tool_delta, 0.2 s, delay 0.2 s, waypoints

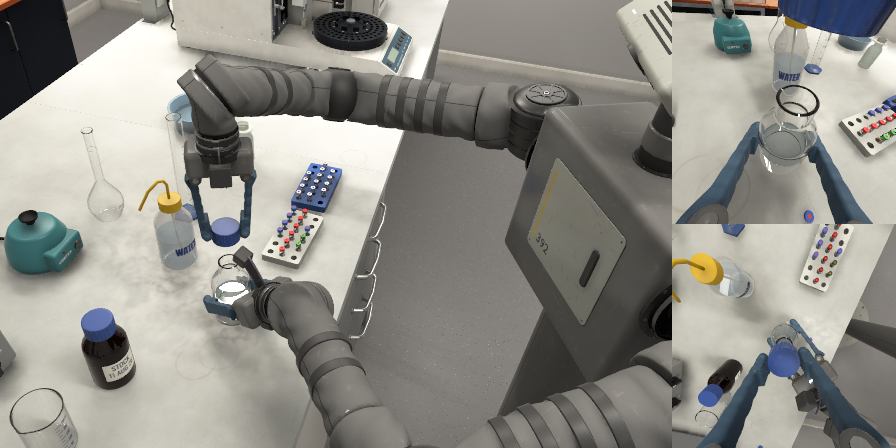R -150 647 724, -1 100 0, 98 1 19, 44. L -152 810 724, -54 58 62, 75 0 66, 67. Camera 860, 3 66 75, 100 -5 0

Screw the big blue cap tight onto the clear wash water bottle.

R500500508499500501490 L500499500500500500490
